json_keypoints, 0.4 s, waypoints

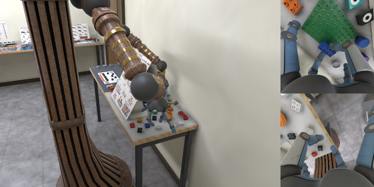R 396 -271 118, 0 0 -100, -96 -27 0, 41, tips 0 -31 179, 146 0 157, 0 30 179, -145 0 159. L 633 134 42, 0 0 -100, -97 -25 0, 24, tips 0 22 178, 116 0 177, 0 -22 178, -118 0 176. Base. Camera -111 -1227 864, 34 82 -45, 92 -38 0
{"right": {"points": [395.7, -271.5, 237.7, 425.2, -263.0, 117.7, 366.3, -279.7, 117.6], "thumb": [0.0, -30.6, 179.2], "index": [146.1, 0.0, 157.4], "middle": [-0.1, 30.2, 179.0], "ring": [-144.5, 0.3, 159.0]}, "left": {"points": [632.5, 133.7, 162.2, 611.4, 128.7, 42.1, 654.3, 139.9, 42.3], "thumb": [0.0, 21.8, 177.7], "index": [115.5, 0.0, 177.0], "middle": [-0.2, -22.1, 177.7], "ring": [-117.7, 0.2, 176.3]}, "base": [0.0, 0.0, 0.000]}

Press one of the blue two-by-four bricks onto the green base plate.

{"right": {"points": [395.7, -271.5, 237.6, 425.4, -263.1, 117.6, 366.2, -279.9, 117.6], "thumb": [0.0, -31.4, 179.2], "index": [146.3, 0.0, 157.1], "middle": [0.4, 30.5, 178.9], "ring": [-146.1, 0.3, 157.6]}, "left": {"points": [631.5, 133.8, 160.0, 617.1, 129.8, 40.0, 645.5, 137.2, 40.0], "thumb": [0.0, -7.5, 157.7], "middle": [-0.1, 19.6, 147.1], "ring": [-115.2, 0.2, 177.3]}, "base": [0.0, -0.1, 0.000]}
